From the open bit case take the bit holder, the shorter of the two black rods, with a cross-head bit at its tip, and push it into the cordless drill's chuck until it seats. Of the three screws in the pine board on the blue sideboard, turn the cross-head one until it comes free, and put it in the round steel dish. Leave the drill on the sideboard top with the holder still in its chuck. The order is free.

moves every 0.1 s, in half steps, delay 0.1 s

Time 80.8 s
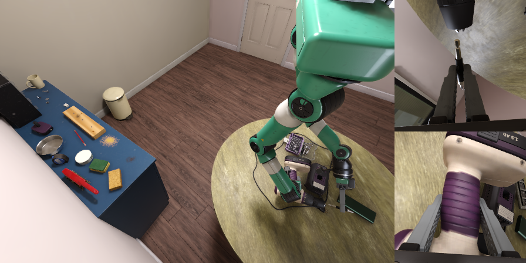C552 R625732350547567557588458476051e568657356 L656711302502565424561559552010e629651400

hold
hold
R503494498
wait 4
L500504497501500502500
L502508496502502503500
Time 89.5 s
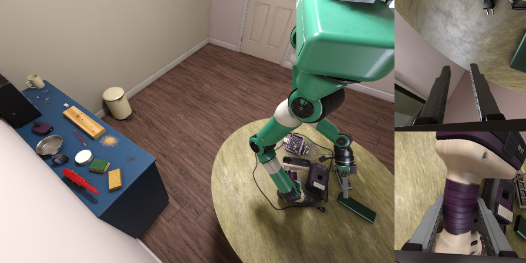C552 R626732350548567557587458476047e568657356 L669710319513568428563551559031e627656412

R479480506507506505500 L622502582508480463500
R487470510512512508500 L617500589510480464500
R503466510513516510500 L613498594511480463500
R520462509516518510500 L608496600513482462500
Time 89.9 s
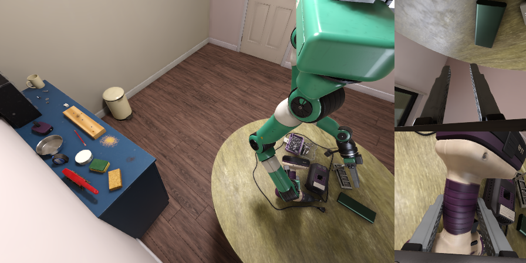C552 R623730351548567557588461472047e568657359 L689710332534566433565535568031e627657417

R529458508517518512500 L605494606516482462500
R533456507517518512500 L599492611517482463500
R537456504517518512500 L594488614518482465500
R537458501517518512500 L586486618520482464500
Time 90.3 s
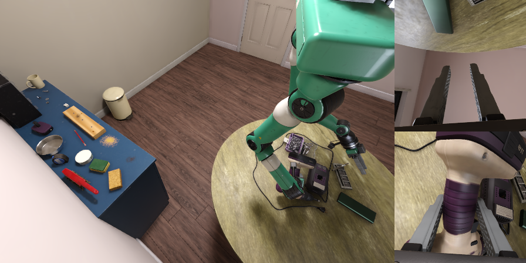C552 R627724353548565558587472459047e565656358 L706710349554561442563516576031e626658422

R538458500517518512500 L580484623523482464500
R539458497517518512500 L574482628525482464500
R540460496517518512500 L569480629527482466500
R539460494516518510500 L560478633529482466500
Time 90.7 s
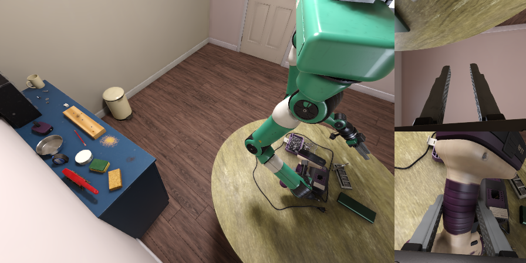C552 R633718353549564559584485448047e563657355 L720707369571555455557494582031e624659426

R541460493516520510500 L552476633529482466500
R541460490516520510500 L543474624532486467500
R541462488517520512500 L533470609533490468500
R542460485517518512500 L526468584535496470500
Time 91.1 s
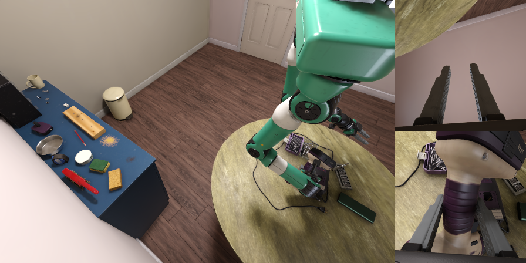C552 R640713353550562560578497437047e564658352 L729703391584547471545471584031e622660429

R542458485517518512500 L519466562536500471500
R540456483516518510500 L514464543538504470500
R542452482516518510500 L509464531539506472500
R543444481515518509500 L506464523539508472500
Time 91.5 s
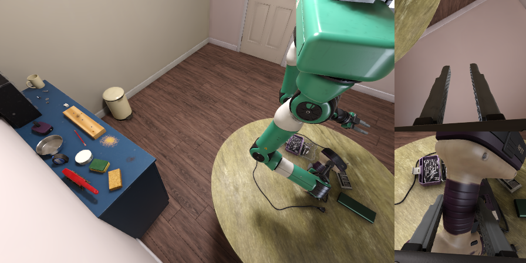C552 R646707351551561561570511430047e568659348 L732698403591537480538447576031e619660431

R545436479515516509500 L505464519537508473500
R548428480513516507500 L504464515537510473500
R546424481513514507500 L500464513538510474500
R548420480513516507500 L500466510538510474500
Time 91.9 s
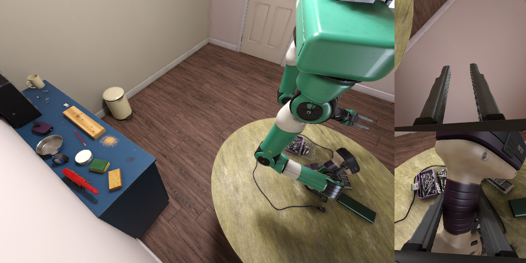C552 R654698348553559561561523424047e572660344 L733692407595526483531426560031e617660432

R546420481512514508500 L497466510538510474500
R546420481512514508500 L497468505540512476500
R546420481513514507500 L494468502540512476500
R548420480513516507500 L492470499538512477500
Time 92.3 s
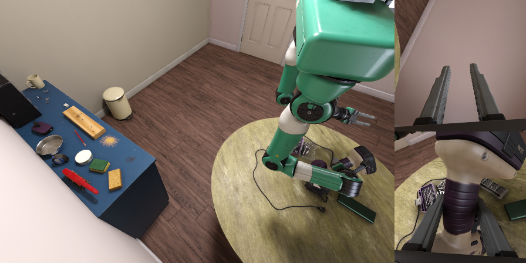C552 R661686345554559560552533421047e579660339 L732687408597517481523411539031e615660432

R548418480513516507500 L490470497538512477500
R548420480513516507500 L488472494538512477500
R546420481513514507500 L488474492540512476500
R545420479513514507500 L486478488540512476500
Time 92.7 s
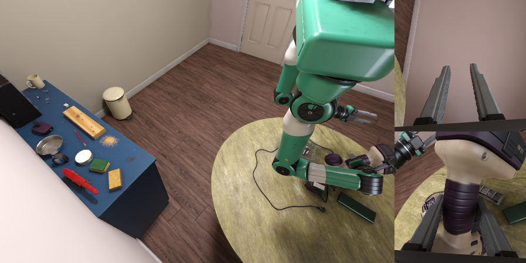C552 R669673342556558560542542420047e588660333 L731682408597509477513402516031e613660433

R545420479513514510500 L486480488541512478500
R548420480513516510500 L483482485539514479500
R546420481513516510500 L482486484539514479500
R546420481513516507500 L479488481539516479500
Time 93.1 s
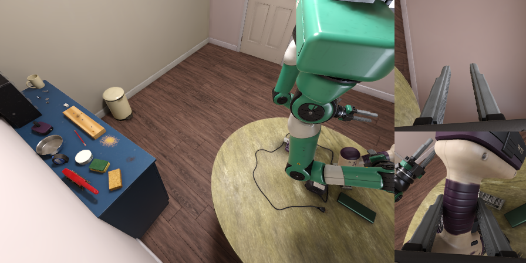C552 R676661339557557560532551420047e598657327 L728678406596503472500400492031e611660433

R546420481513514507500 L477492480541516480500
R548420480513514507500 L477494480541516480500
R546422481513514510500 L475496479539516482500
R542426482512514508500 L476500476539516482500
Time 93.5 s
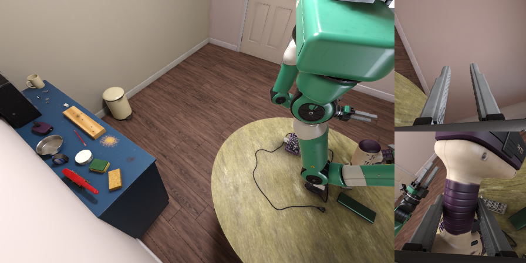C552 R684649336558556559522559422047e609652321 L724677403593500463488405470031e609660434

R536436484511512507500 L473502476539516482500
R524456488507508502500 L473506476539516482500
R512474493 L470508475539518482500
L470512475540518483500
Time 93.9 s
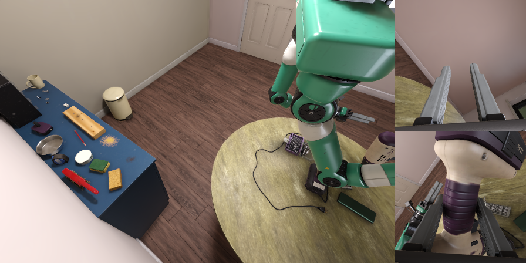C552 R690639334559556558513565425047e617647317 L720677399589499455475417451031e607660434

L467516475540520483500
L466520476540520483500
L466522476540520483500
R502494499503500500500 L464524477539520484500
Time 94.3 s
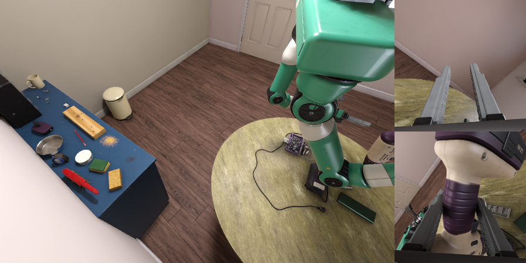C552 R691638334560555558513565425047e617646317 L714680395584503446461433437031e605660434

L463526476540520486500
L460528476538522487500
L458528470538524487500
L457520455531530488500
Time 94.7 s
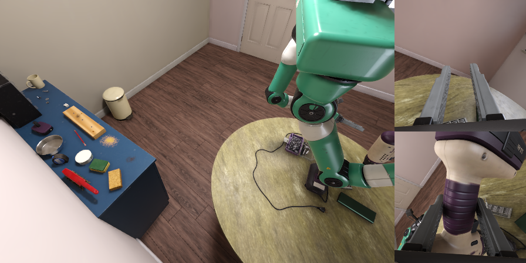C552 R691638334560555559512566426047e617646317 L708684391578509438448453429031e602660434

L453510438528534488500
L448502422524538491500
L440498412521540491500
L435496409521542491500
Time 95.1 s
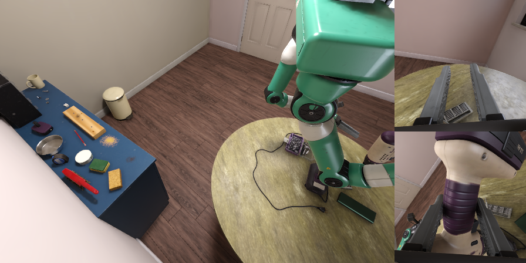C552 R691638334560555558512566426047e617646317 L700687382566517427433469432031e601660434

L430496412521542491500
L428496416521542491500
L425498422521542491500
L421500427523542490500
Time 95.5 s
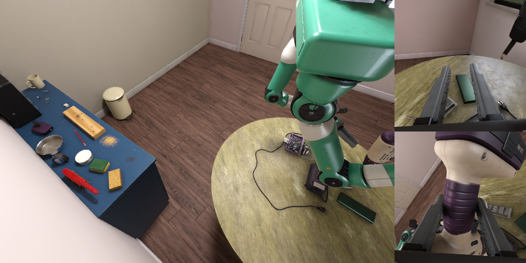C552 R691638334560555558512566426047e617646317 L689686367549524416418480447031e601660436

L420502431523542490500
L419502440524540488500
L422504447521536488500
L434504458520530489500
